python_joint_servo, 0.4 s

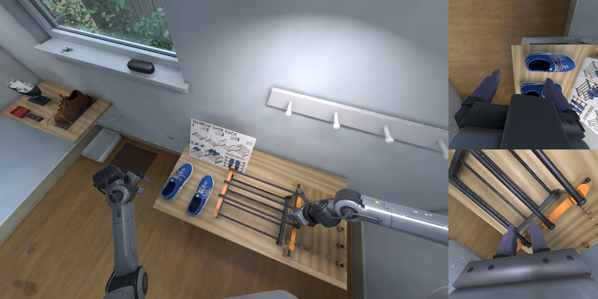R joints 60 83 -109 130 -43 -29 -82, 229 -331 1034, 6 11 -99, 41 -91 -8, 30. L joints 2 9 9 106 26 -111 18, 420 379 1070, 0 0 -100, 78 -62 0, 94. Torso joints 679. Base. Camera 222 -7 1792, 45 -5 -89, -12 -99 0
right.servo_j([1.045, 1.440, -1.905, 2.263, -0.755, -0.499, -1.429])
right.gripper.move(0.030)
left.servo_j([0.034, 0.161, 0.151, 1.844, 0.448, -1.933, 0.323])
left.gripper.move(0.094)
torso.move(0.679)
base.move(0.000, 0.000, 0.000)

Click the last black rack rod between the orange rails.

right.servo_j([0.997, 1.626, -1.909, 2.209, -0.608, -0.332, -1.376])
left.servo_j([0.034, 0.162, 0.150, 1.843, 0.448, -1.933, 0.324])
